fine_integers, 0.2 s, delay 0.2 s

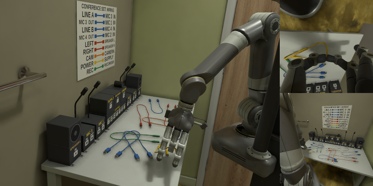R 161 429 81, 5 22 -97, -60 79 14, 0, tips 0 -11 157, 30 95 176, 0 6 159, -30 95 176. Camera -395 1060 574, 74 -60 -30, -61 -79 7
16143,42899,8088,-9444,28586,2890,0,0,-1124,15687,3034,9481,17591,0,635,15944,-3034,9486,17621

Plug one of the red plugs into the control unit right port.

13714,46173,4386,-9434,28527,2723,33,0,99,14958,3034,9472,17599,0,-1545,14459,-3034,9437,17580
